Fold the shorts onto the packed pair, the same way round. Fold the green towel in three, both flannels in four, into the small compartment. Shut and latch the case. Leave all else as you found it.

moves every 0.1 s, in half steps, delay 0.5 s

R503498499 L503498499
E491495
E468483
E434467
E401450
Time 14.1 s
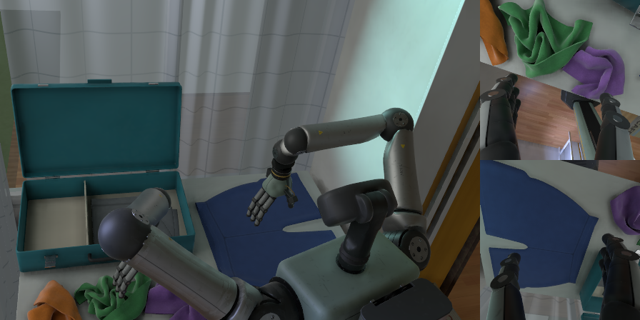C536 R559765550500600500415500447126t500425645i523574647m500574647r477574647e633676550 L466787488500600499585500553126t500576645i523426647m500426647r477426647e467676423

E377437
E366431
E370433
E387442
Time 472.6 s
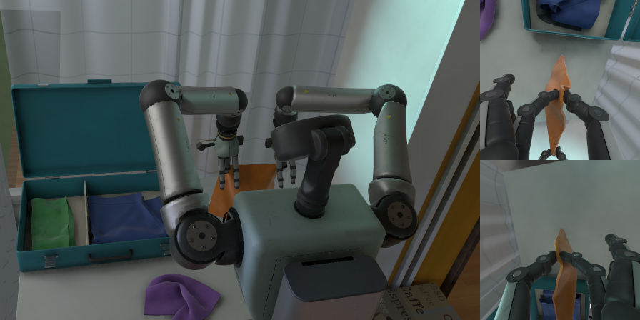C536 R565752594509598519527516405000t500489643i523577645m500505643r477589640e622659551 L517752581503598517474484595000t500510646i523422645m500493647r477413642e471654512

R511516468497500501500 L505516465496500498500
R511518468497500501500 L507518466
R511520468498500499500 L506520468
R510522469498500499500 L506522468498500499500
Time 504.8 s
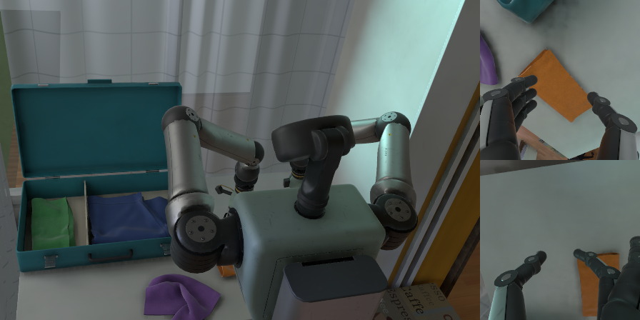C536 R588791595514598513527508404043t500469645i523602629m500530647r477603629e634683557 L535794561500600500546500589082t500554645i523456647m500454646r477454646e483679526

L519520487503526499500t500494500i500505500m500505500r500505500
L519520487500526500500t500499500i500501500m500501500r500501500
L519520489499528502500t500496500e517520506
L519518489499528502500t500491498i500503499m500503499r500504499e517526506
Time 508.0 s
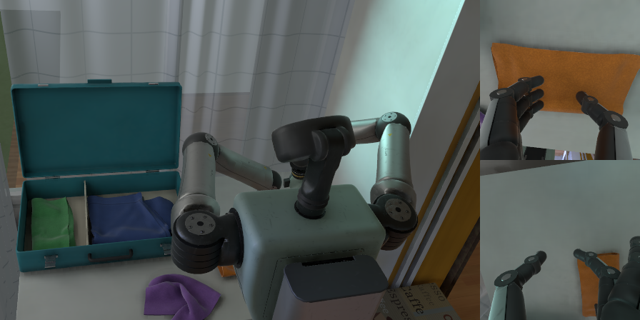C536 R588791595514598513527508404043t500469645i523602629m500530647r477603629e634683557 L550817553497600499595503532052t500535645i523466647m500466646r477466646e498700530

L498516499
L499510497
hold
Lt500501500
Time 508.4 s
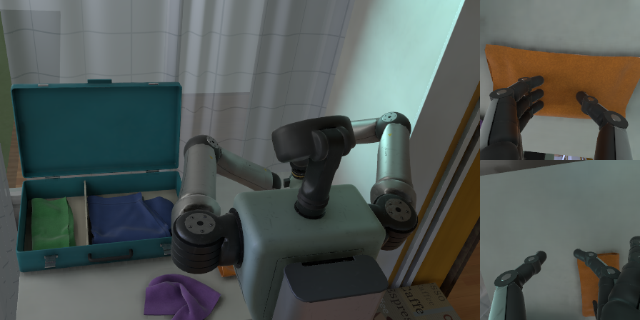C536 R588791595514598513527508404043t500469645i523602629m500530647r477603629e634683557 L550820554497600499595503532052t500535645i523466647m500466646r477466646e499702530

hold
hold
hold
hold
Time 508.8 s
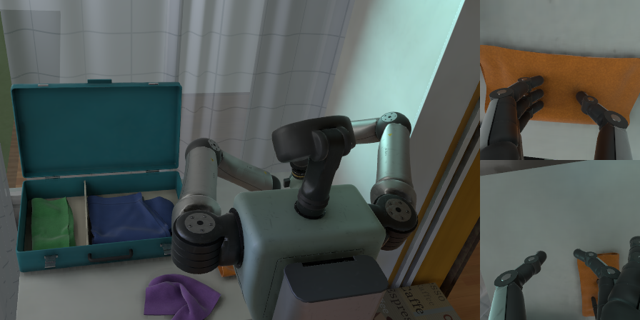C536 R588791594514598513527509404043t500469645i523602629m500530647r477603629e634683557 L550823554497600499595503532052t500535645i523466647m500466646r477466646e500704530

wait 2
Lm500500501r500500501
Lt500502500
hold
Lt500499500i500502500m500502500r500502500
Lt500497500
Lt500491499i500505499m500505499r500505499
Lt500486497i500507498m500508498r500508498
L497502496t500484496i500509498m500509498r500509498
Lt500485497i500509499m500509499r500509499
Lt500492499i500506500
L499502497t500498500
Lt500501502i500502501m500502501
L499502497t500503502r500501501
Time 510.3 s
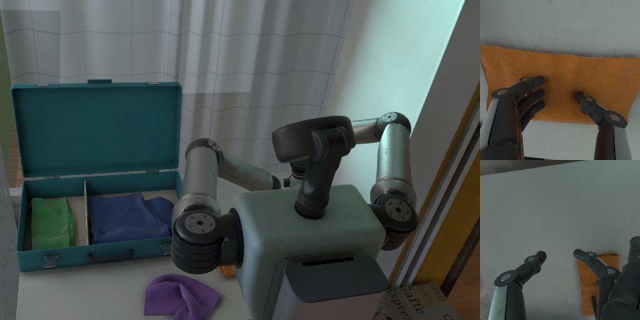C536 R588791595514598513527508404043t500469645i523602629m500530647r477603629e634683557 L550823554497600499595503532043t500530644i523469646m500470646r477470646e500704530

Lt500503502i500500501r500500501
L499504497i500500501
hold
Lt500504502i500499501m500499501r500499501
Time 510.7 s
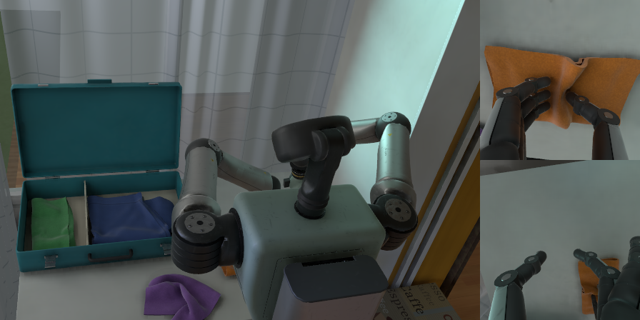C536 R588791594514598513527509404043t500469645i523602629m500530647r477603629e634683557 L550823554497600499595504532023t500518642i523478645m500478646r477478645e500705530

Lt500506502i500497501m500497501r500497501
L499502497t500508502i500496501m500496501r500496501
Lt500508501m500496500r500496500
Lt500508501i500496500m500496500r500496500
Lm500496500r500496500
Lt500506501i500496500r500496501
Lt500501501i500500501m500500501r500500501
Lt500497500i500501500m500501500r500501500
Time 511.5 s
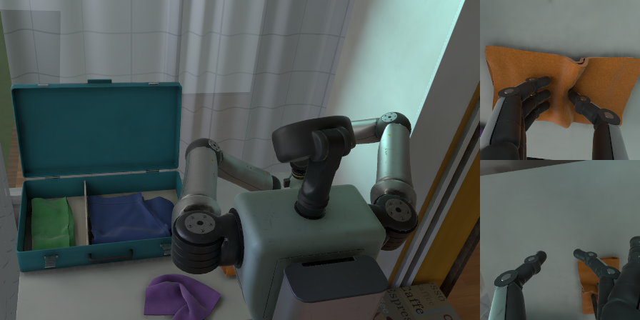C536 R588791595514598513527509404043t500469645i523602629m500530647r477603629e634683557 L550823554497600499595503532029t500523644i523476646m500477646r477477646e500704530

Lt500489497i500506499m500505499r500505499
Lt500482494i500509498m500509498r500509498
L499502497t500479492i500512497m500511497r500511497
L499502497t500483494i500510498m500510498r500510498
Lt500490497i500507499m500507499r500507499
